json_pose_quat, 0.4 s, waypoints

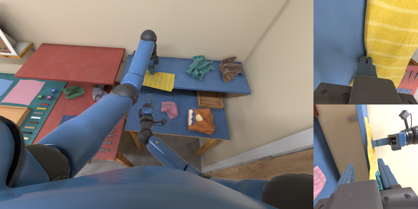R 504 93 1127, 99 6 -10, 10 1 99, 54. L 697 102 1144, 0 -4 -100, -99 12 0, 2. Base. Camera 97 7 1754, 51 6 -86, 11 -99 0
{"right": {"position": [0.504, 0.093, 1.127], "rotation": [0.461, 0.509, 0.541, 0.487], "gripper": 0.054}, "left": {"position": [0.697, 0.102, 1.144], "rotation": [0.016, 0.664, -0.747, 0.015], "gripper": 0.002}, "base": [0.000, 0.000, 0.000]}

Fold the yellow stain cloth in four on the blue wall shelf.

{"right": {"position": [0.504, 0.094, 1.127]}, "left": {"position": [0.695, 0.102, 1.145], "rotation": [0.022, 0.664, -0.747, 0.022], "gripper": 0.000}}
